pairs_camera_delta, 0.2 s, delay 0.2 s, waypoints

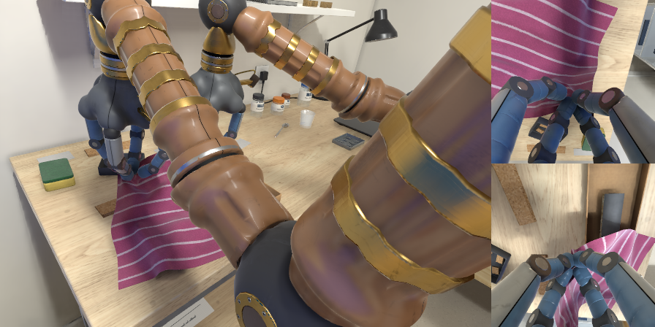R -86 -35 658, -17 81 57, -5 57 -82, 3, tips 0 -10 181, 12 -1 180, 0 13 181, -14 0 181. L -215 8 545, -17 81 56, -3 57 -82, 0, tips 0 11 179, 25 0 176, 3 -4 178, -13 -2 179. Base. Camera 1367, 10 -85 -51

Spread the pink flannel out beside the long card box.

R: position x=+5 y=-5 z=-6 rotation rx=+0.5 ry=-0.2 rz=+0.0 grip=-3 thumb thumb_x=+0 thumb_y=+8 thumb_z=-4 index index_x=-11 index_y=+1 index_z=-6 middle middle_x=+0 middle_y=-12 middle_z=-6 ring ring_x=+13 ring_y=+0 ring_z=-6 | L: position x=+3 y=-8 z=-5 rotation rx=+0.2 ry=-0.1 rz=+0.2 grip=+1 thumb thumb_x=+0 thumb_y=-5 thumb_z=-2 index index_x=+0 index_y=+0 index_z=+0 middle middle_x=-3 middle_y=+6 middle_z=-4 ring ring_x=+7 ring_y=+2 ring_z=-3 | base forward=+0 left=+0 turn_left=+0.0
